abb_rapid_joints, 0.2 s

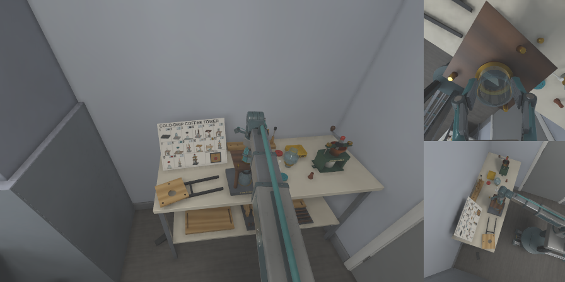R joints 9 94 109 112 0 -94 -50, 720 -111 232, 0 0 -100, 65 -76 0, 55. Torso joints 701. Camera 40 160 921, 76 -9 -64, -11 -99 0
MoveAbsJ [9.4,94.1,109.2,112.3,-0.2,-94.3,-49.6], vmax, fine, tool0;
g_MoveTo 55.1;
Set_torso [700.9];

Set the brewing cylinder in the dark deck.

MoveAbsJ [9.4,93.7,109.0,112.1,-0.2,-94.0,-49.6], vmax, fine, tool0;
g_MoveTo 70.2;
